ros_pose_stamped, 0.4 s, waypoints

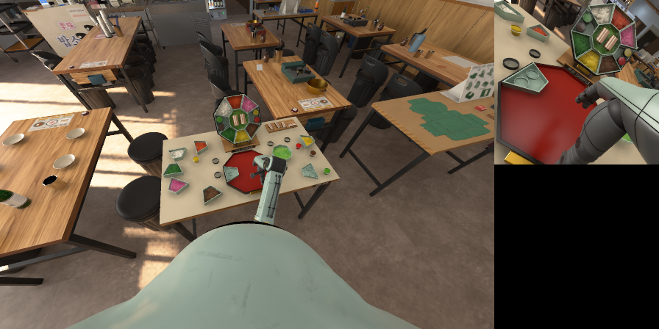R 625 -60 901, 1 1 -100, 96 27 1, 115, tips 19 -11 148, 31 123 150, 8 123 150, -13 48 79. Base. Head 1 53. Camera 104 1 1679, 60 1 -80, 1 -100 0
pose: {position: {x: 0.6247, y: -0.0604, z: 0.9008}, orientation: {x: 0.606, y: 0.795, z: 0.006, w: 0.001}}
gripper: {position: 0.1148}
thumb: {thumb_x: 0.0190, thumb_y: -0.0110, thumb_z: 0.1478}
index: {index_x: 0.0306, index_y: 0.1232, index_z: 0.1499}
middle: {middle_x: 0.0080, middle_y: 0.1227, middle_z: 0.1498}
ring: {ring_x: -0.0131, ring_y: 0.0483, ring_z: 0.0794}
base: {forward: 0.0000, left: 0.0000, turn_left: 0.000}
head: {pan: 0.015, tilt: 0.931}

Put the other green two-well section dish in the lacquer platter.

pose: {position: {x: 0.5869, y: -0.1957, z: 0.9081}, orientation: {x: 0.616, y: 0.788, z: 0.001, w: -0.002}}
gripper: {position: 0.1149}
thumb: {thumb_x: 0.0191, thumb_y: -0.0110, thumb_z: 0.1478}
index: {index_x: 0.0305, index_y: 0.1232, index_z: 0.1501}
middle: {middle_x: 0.0080, middle_y: 0.1230, middle_z: 0.1498}
ring: {ring_x: -0.0131, ring_y: 0.0489, ring_z: 0.0791}
